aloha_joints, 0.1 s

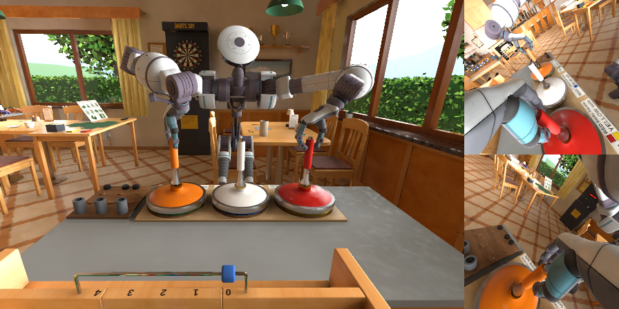R joints 141 38 -119 89 -60 110 20, 687 -272 286, 0 1 -100, -91 -42 0, 36, tips 22 30 153, 30 87 154, 6 86 154. L joints 142 62 -117 100 130 -61 -60, 684 287 281, -2 2 -100, -10 100 2, 36, tips 21 -30 153, 29 -86 154, 6 -87 154. Torso joints 404. Base. Camera 1563 -43 505, -96 1 -29, 1 100 1
[2.481, 1.085, -2.041, 1.748, 2.267, -1.064, -1.042, 0.30, 0.021, -0.030, 0.153, 0.029, -0.086, 0.154, 0.006, -0.087, 0.154, 2.458, 0.671, -2.074, 1.561, -1.048, 1.918, 0.351, 0.31, 0.022, 0.030, 0.153, 0.030, 0.087, 0.154, 0.006, 0.086, 0.154, 0.404, 0.000, 0.000, 0.000]

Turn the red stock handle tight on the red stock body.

[2.580, 1.152, -2.140, 1.882, 2.063, -0.847, -0.591, 0.30, 0.020, -0.029, 0.153, 0.029, -0.086, 0.154, 0.006, -0.087, 0.154, 2.508, 0.647, -2.128, 1.651, -1.191, 1.908, 0.096, 0.31, 0.022, 0.030, 0.153, 0.030, 0.086, 0.154, 0.006, 0.086, 0.154, 0.405, 0.000, 0.000, 0.000]
